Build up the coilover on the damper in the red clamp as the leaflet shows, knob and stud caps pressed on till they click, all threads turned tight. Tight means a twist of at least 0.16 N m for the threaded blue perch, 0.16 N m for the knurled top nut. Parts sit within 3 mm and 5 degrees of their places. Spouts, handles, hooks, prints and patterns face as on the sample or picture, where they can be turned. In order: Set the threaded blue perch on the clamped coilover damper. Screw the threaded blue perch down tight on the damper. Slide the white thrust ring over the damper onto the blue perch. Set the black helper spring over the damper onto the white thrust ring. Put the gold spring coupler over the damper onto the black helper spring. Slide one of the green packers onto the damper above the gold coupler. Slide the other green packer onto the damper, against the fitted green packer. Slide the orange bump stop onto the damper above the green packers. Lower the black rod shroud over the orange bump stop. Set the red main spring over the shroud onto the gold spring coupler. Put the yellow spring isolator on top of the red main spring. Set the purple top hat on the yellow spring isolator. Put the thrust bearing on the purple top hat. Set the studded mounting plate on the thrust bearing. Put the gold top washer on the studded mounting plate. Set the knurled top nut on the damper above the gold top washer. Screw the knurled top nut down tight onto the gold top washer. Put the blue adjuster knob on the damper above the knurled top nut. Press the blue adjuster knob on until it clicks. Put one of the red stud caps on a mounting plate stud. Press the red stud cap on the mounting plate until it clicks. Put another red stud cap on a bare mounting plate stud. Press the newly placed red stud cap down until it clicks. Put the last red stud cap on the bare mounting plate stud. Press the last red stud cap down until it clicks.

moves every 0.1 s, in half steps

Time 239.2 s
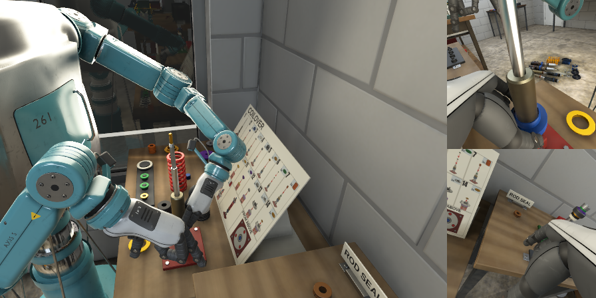C531 R476601332502599514599500484072t515488623i516605624m506544574e399602315 L473631383447585503506500600034t516487625i515421625m507456567e461570456

L500500496502554500500t499497500i500503500m500500501
L500500498502538500500t500501500i500499500
L500500500500520498500t500502500i500499500
L500502502500502498500t500502500i500499500
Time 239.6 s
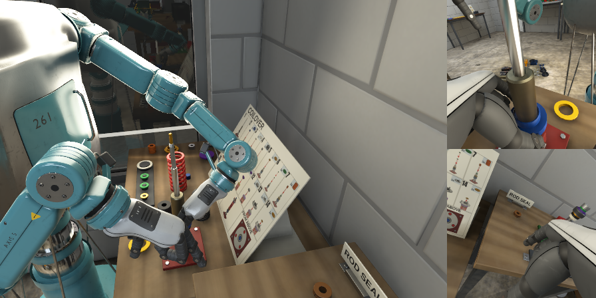C531 R476601332502599514599500484072t515488623i516605624m506544574e399602315 L473631383451585521540501592037t516489625i515418625m507456567e461567439

L502502502502480500500t500503500i500499500
L502500504502462500500t499506500i500495500m500500502e509512581
L503500506500444500500t499504500i500494500m500500505
L499500508500434500500m500500505
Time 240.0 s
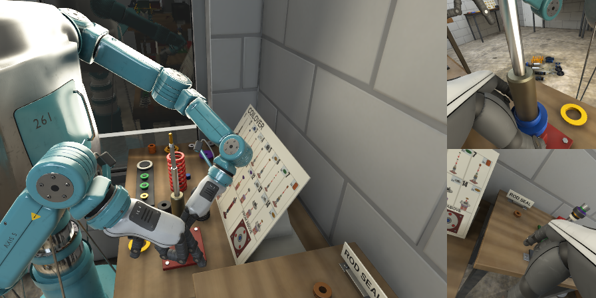C531 R476601332502599514599500484072t515488623i516605624m506544574e399602315 L473631383449585512522499597043t516493625i515414625m507456568e462569454

L499500508498428500500i501499500m500500504e485512618
L499498506498434500500m500500503
L496498504498446502500t500499500i500501500
L496498502498462500500t500496500i500504500
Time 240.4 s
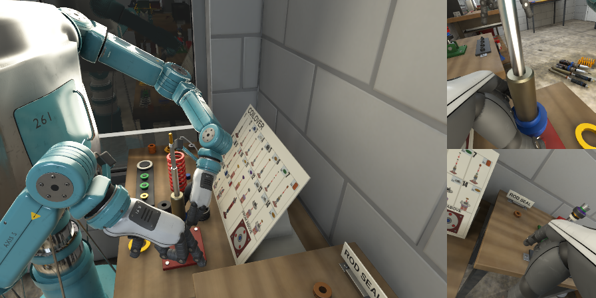C531 R476601333502599514599500485072t515488623i516605624m506544574e399601315 L473631384449585485471499596045t515494625i515412625m507457574e459570474

L500498500498480500500i500505500
L500500500t500496500i500505500
Lt500497500i500505500
Lt500497500i500505500
Lt500499500i500502500
